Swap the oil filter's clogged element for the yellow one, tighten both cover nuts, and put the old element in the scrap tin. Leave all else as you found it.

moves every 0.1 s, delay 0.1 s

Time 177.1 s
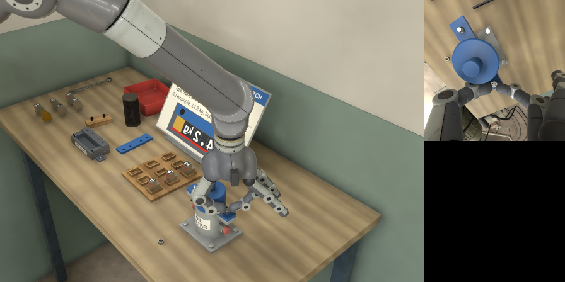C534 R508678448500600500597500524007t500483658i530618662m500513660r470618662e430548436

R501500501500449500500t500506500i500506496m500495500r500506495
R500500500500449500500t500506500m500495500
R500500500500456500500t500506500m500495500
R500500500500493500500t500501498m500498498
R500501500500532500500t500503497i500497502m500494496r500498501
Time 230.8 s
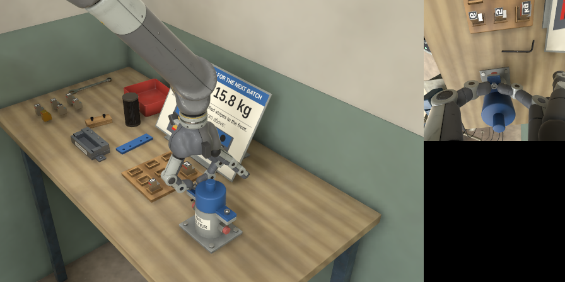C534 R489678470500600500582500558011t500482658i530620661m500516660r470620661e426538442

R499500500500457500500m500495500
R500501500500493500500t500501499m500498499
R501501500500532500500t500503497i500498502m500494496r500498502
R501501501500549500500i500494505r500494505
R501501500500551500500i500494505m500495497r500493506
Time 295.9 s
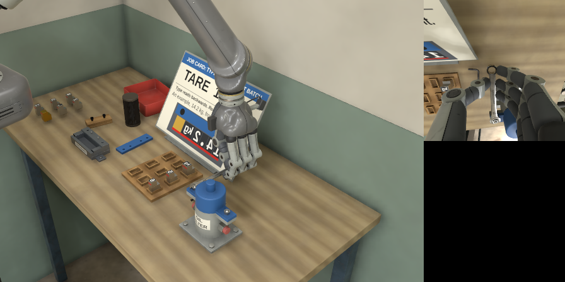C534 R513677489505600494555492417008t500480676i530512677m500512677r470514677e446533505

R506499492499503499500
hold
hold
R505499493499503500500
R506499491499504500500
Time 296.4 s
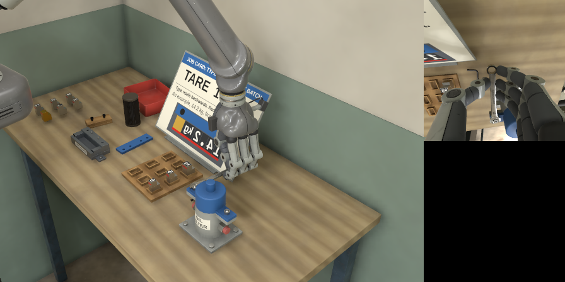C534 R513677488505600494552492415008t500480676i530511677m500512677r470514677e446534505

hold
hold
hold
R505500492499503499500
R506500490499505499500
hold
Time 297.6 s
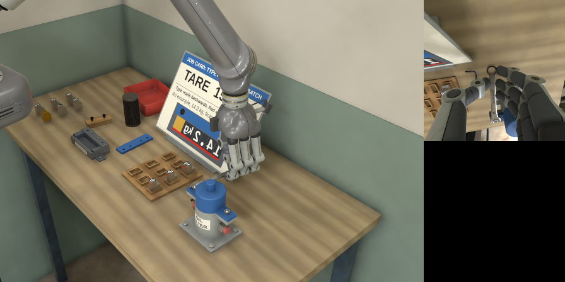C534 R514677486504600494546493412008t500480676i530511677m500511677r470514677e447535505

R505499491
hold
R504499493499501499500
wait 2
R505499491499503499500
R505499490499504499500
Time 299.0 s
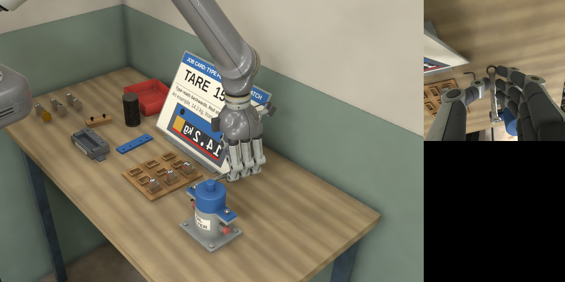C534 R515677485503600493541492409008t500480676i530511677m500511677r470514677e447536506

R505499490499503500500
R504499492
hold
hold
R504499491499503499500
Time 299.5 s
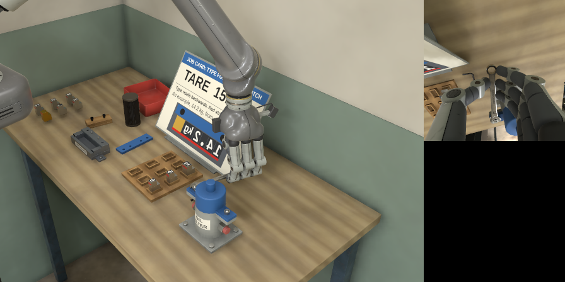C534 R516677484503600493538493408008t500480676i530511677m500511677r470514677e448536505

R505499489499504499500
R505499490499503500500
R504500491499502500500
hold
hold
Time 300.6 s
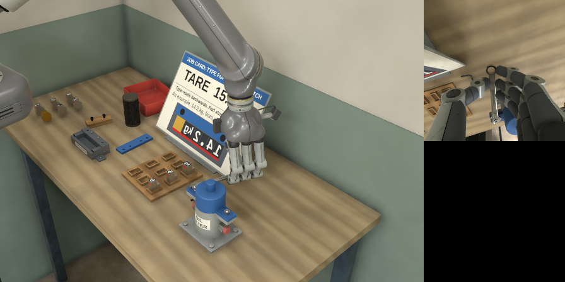C534 R517677482503600493531492405008t500480676i530511677m500511677r470514677e448537506

R504499490499502500500
R504499489499503500500
Rt500523490i500498499m500498499
R504499490
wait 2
R501499497499494499500
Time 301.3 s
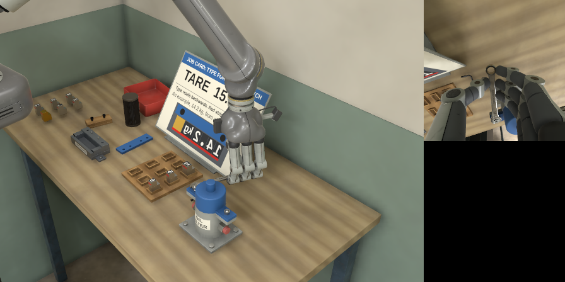C534 R517677482503600493530493405008t500480676i530510677m500511677r470514677e448537506

R498499504499487499500
R494499510499484500500t500524489m500497499r500487494
R492500512499484500500t500522490i500493498m500495499
R495500506500493500500t500520491i500489497m500493498
R500500499500502501500
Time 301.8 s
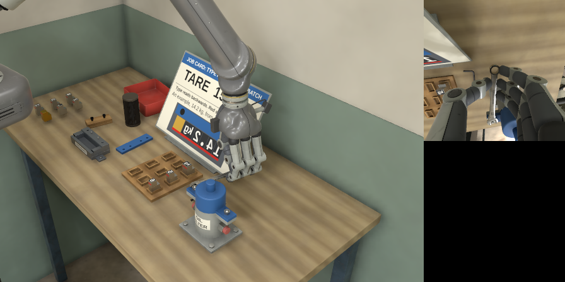C534 R515677486506600493551491415007t500483675i530516679m500514678r470514677e446534505

R502500497500504501500
R502500500
R502499503
R502499502
R502500501
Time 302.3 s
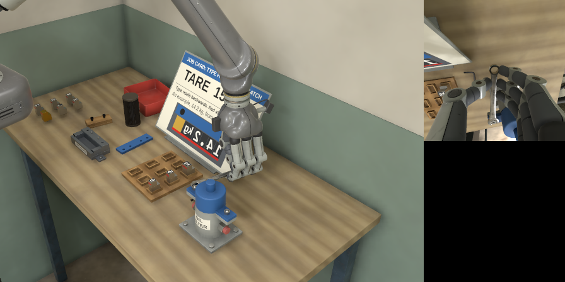C534 R516676486505600493548492413007t500483675i530516679m500514678r470514677e447535506

hold
Ri500488495
hold
hold
R502499503500499500500
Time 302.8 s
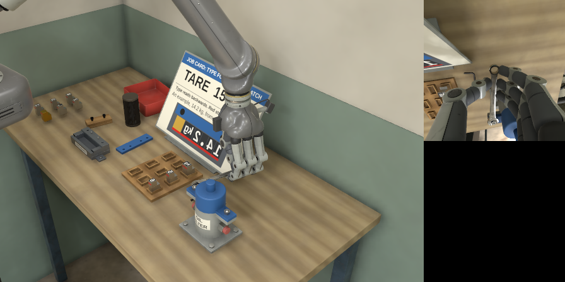C534 R516677486505600493548492413007t500483675i530516679m500514678r470514677e447535506

R504499507500498500500
R506498508
R506495507
R504486504
R501478500
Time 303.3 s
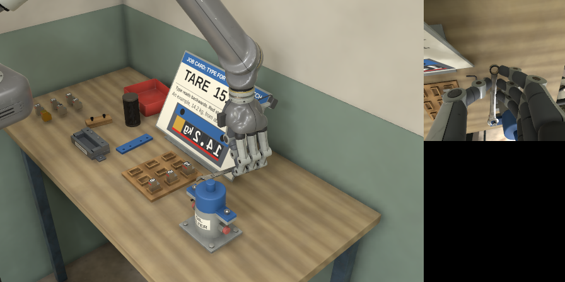C534 R519675490505600493550492414007t500483675i530516679m500514678r470514677e447536507

R502474496
R506474491500502501500
R514474483500504501500
R520475476500506500500
R523481471499507500500
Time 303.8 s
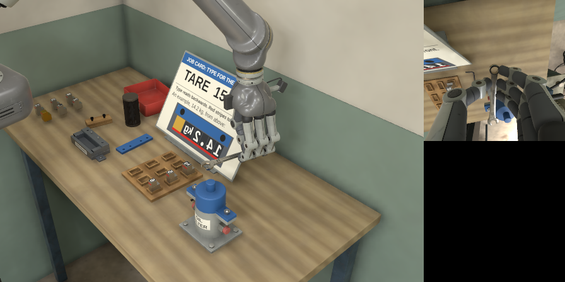C534 R523660484504600493546492412007t500483675i530516679m500514678r470514677e444531505

R524489469499508500500
R524501469499508500500
R524510470500507500500t500519492i500487495m500492497r500487495
R521519473500506500500
R518524477499506499500
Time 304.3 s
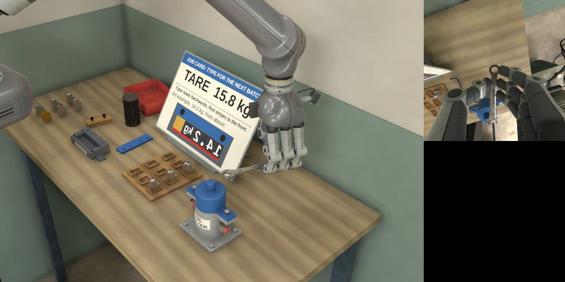C534 R536660467503600492533491406007t500483675i530516679m500513678r470514677e452539498

R512526486
R505526494500502499500
R501523498
R500518500
R500510501
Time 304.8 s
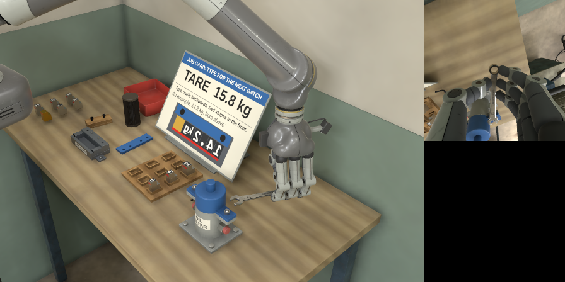C534 R541673461503600491527491404007t500483675i530516678m500513678r470514677e459552493

hold
hold
hold
hold
R499501499500498500500
R499502498500497500500
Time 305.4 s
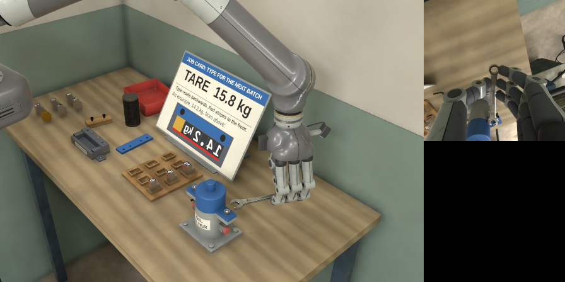C534 R541675462503600491528490404007t500483675i530516678m500513678r470514677e459553493

R499502498500498501500
R498502498
R498502498
R497501498
R497501498t500519492i500486494
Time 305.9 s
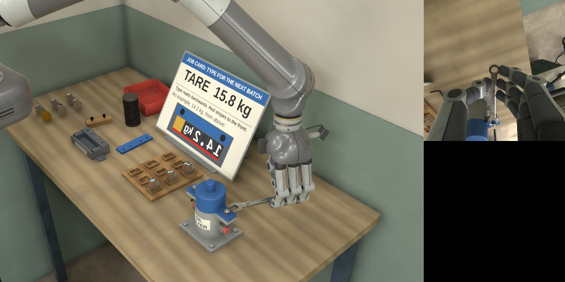C534 R540677461503600491530491405007t500483675i530516678m500513678r470514677e460553492

R497500498
R496500498
R495500498
hold
hold
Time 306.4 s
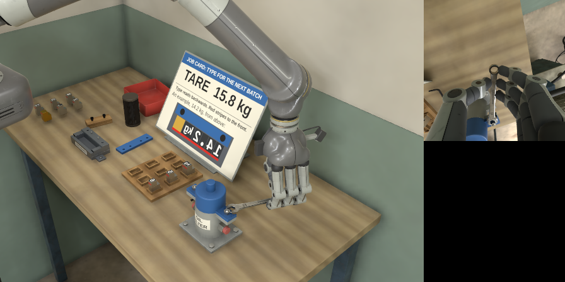C534 R538677460503600491530491405007t500482676i530515678m500513678r470513677e459552492

hold
R500499500500499500500
hold
R498500499r500489495
R496500498
R495499497
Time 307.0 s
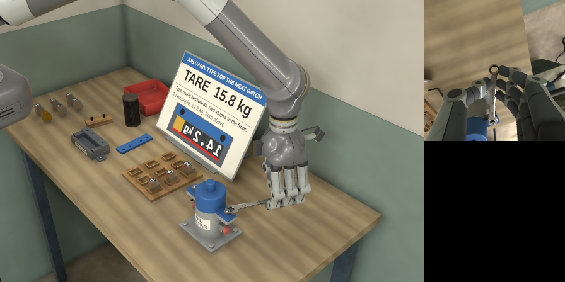C534 R538677459503600491531491405007t500482676i530515678m500513678r470513677e459552492

R496499497
hold
R499500498499501500500
R501500492499507500500
R504500486500514500500
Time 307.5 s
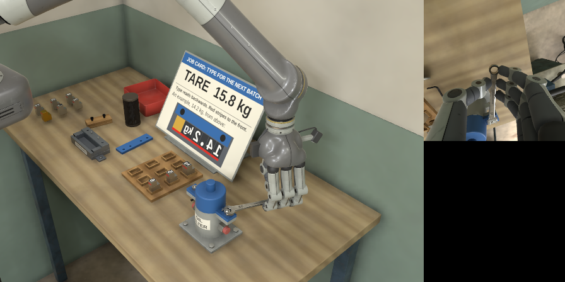C534 R536677458503600491530490405007t500482676i530515678m500513678r470513677e458550492

R504500482500517500500
R503500482500517500500
R502499482500517500500
R501499482500517500500
R499500482500517500500
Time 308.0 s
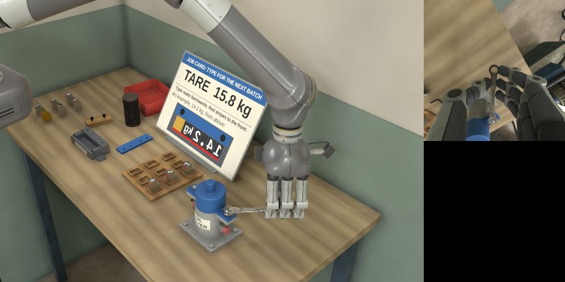C534 R538677449500600490499490400007t500482676i530515678m500513678r470513677e461556490

R498500482500517500500
R497499482500517500500
R496499482500516500500
R495500482500516500500
R493500483500517500500
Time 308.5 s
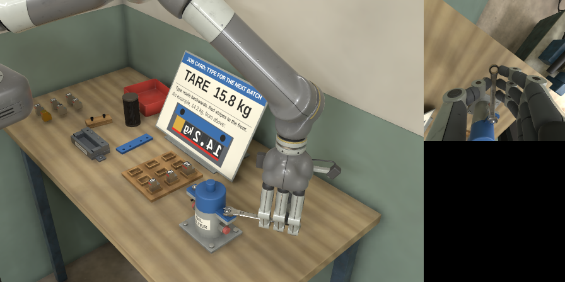C534 R536677439497600491467490406007t500482676i530515678m500513678r470513677e462559486

R492499483499517500500
R491499484499517500500i500486494r500490496
R490500484500517500500
R489500485500517500500
R488500485500517500500
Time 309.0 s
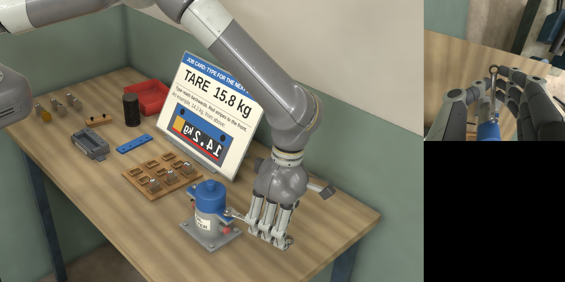C534 R531677430494600492437490423007t500482676i530515678m500513678r470513677e463561484

R487500486500517500500
R486500487500517500500
R485500487500516500500
R484499488500516500500
R484499490499516501500
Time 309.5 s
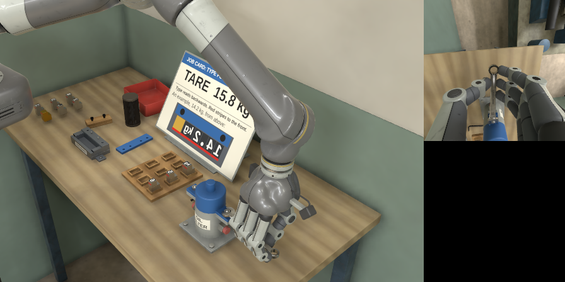C534 R524677424492600495416491447007t500482676i530515678m500513678r470513677e463560482

R490500493499510501500
hold
R498500498
hold
R497500498500501500500
R491500495500507500500
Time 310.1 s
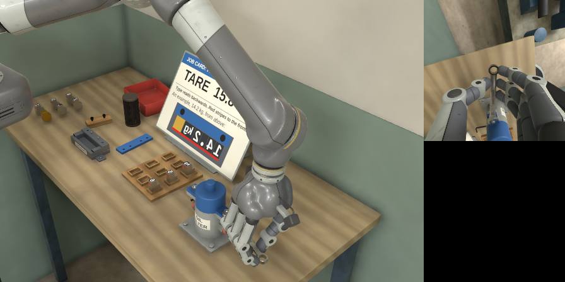C534 R520677421491600496408490461007t500482676i530514678m500513678r470513677e463560483

R484500493500514500500
R480499493499517500500
R480500494499518500500
R479500495500518501500
R478500496500518501500e498494500
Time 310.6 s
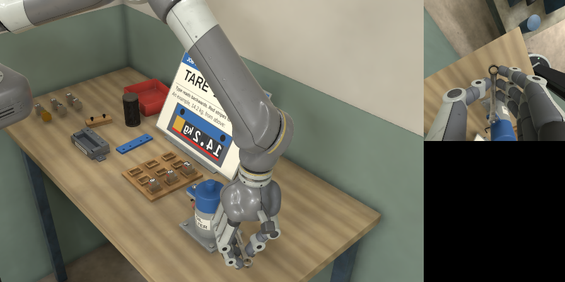C534 R513677419491600498401491486007t500482676i530514678m500513678r470513677e462558484

R478500498500518501500e498494502
R478500499500518501500
R478500501500518501500
R477500503500518501500
R477500504500518501500
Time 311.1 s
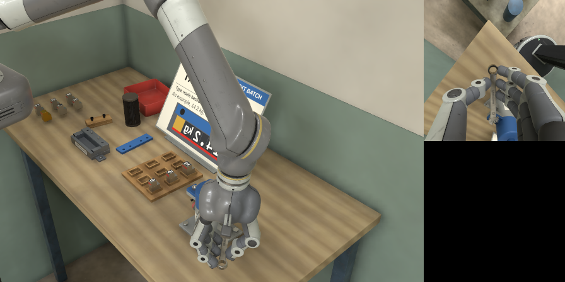C534 R503677419491600501402491520007t500482676i530513677m500512678r470514677e461555486

R479500505500517501500
R485500504500510501500
hold
hold
R496501500500500501500
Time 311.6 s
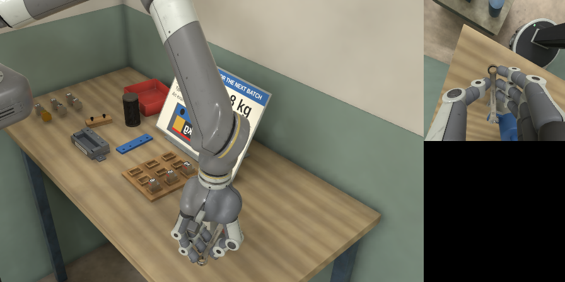C534 R496676420492600503410491542007t500481676i530513677m500512678r470514677e460553490

R494501501500501501500
R489500504500507501500i500489495
R483500507500514501500
R480500510500516501500
R480501511500516501500
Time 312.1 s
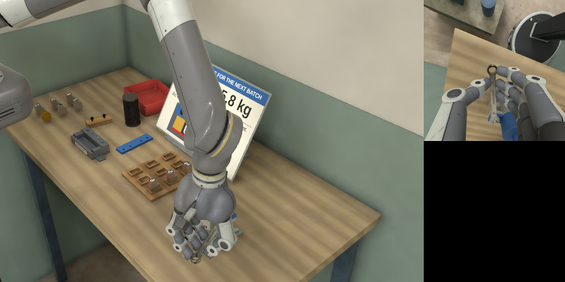C534 R493676422492600504416491554007t500481676i530512677m500512678r470514677e460553492

R481501512501517501500
R481501514501517501500i500491496m500495498
R482501515500517501500
R484501515500515501500
R488501511501509501500
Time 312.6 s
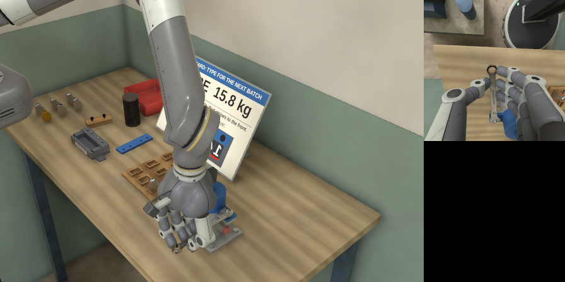C534 R485676428495600506438492578008t500481676i530512677m500512678r470514677e458552499

hold
hold
R494501506501503501500
R492500508501504501500
Rt500522490i500493497
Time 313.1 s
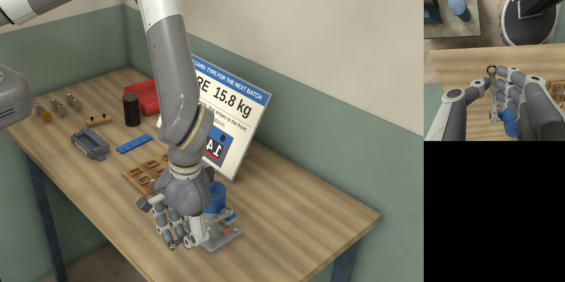C534 R484677429495600507444492582008t500480676i530511676m500511678r470514677e457552501

R495501505501501501500
hold
R495501505
hold
R494501506500502501500
R493501508501504501500
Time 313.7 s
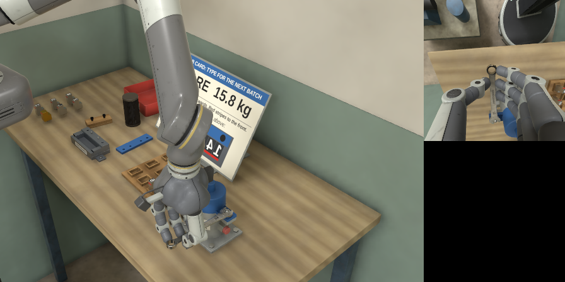C534 R484677430495600507445491583008t500480676i530511676m500511678r470514677e457551501

R493501507501503501500
hold
hold
R494500507501502501500
R493500508501504501500
R494501507
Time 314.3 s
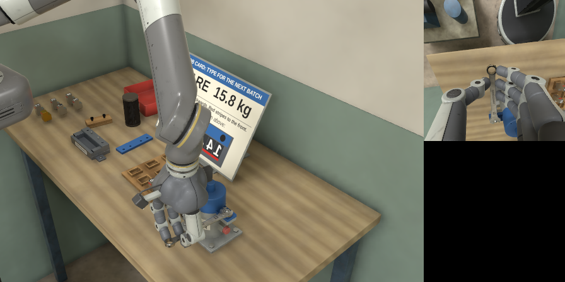C534 R483676431495600507449491585008t500480676i530511676m500511678r470514677e457552503

Ri500494498
hold
hold
R494501507501502501500
R493501508501504501500
R494501508
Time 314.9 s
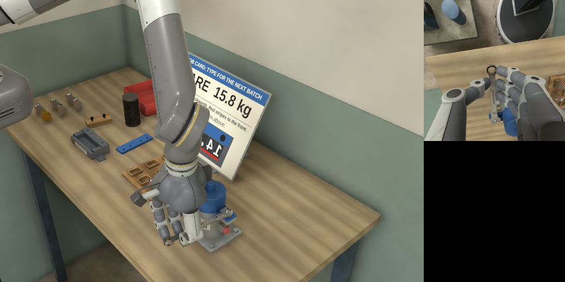C534 R482676432495600507451491587008t500480676i530511677m500511678r470514677e457552503

hold
hold
R494501507501502501500
R494501509501504501500
R494501508
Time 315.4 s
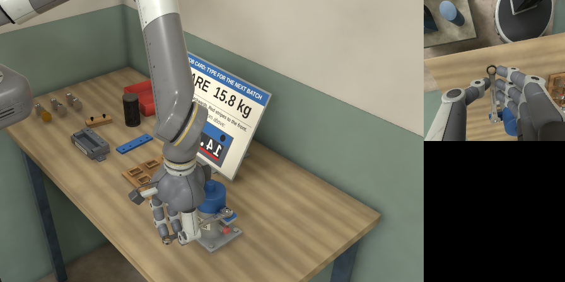C534 R482676433496600508455491589008t500480676i530511677m500511678r470514677e456552504

hold
hold
R495501508501502500500
R494501509501504500500
hold
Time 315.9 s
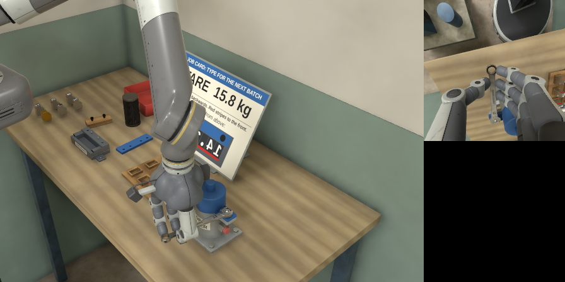C534 R481676434496600508458491590008t500480676i530511677m500511678r470514677e456552505

R495501507501501501500
hold
Ri500495498m500496498
hold
R495501508501502501500
R494501510501504501500
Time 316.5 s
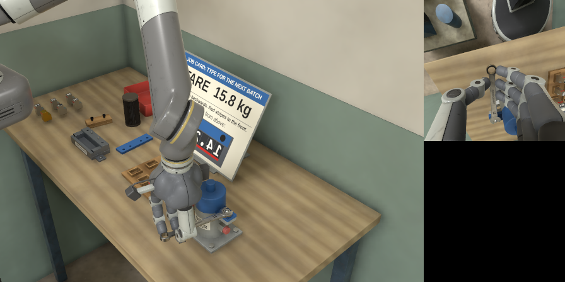C534 R481676434496600508460491591008t500480676i530511677m500511677r470514677e456552506

hold
hold
hold
R495501509501503501500
R494501510501504501500
R494501510i500494498m500493497r500490497
